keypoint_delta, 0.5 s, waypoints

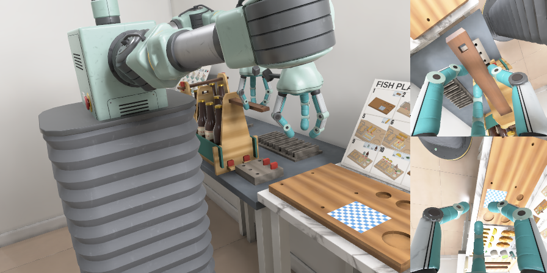R 188 243 712, 5 100 6, 99 -6 10, 38, tips 0 -27 147, 23 13 146, -23 14 147. L 129 262 1080, -7 100 -3, -89 -8 -44, 37, tips 0 26 151, 23 -14 147, -22 -14 147. Base. Camera 538, -4 31 95, 99 11 0

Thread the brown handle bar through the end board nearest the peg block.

R500500500496500499505500500t500500500i500500500m500500500 L473500557511500507485498494t500484494i494512496m505511496 B500500500
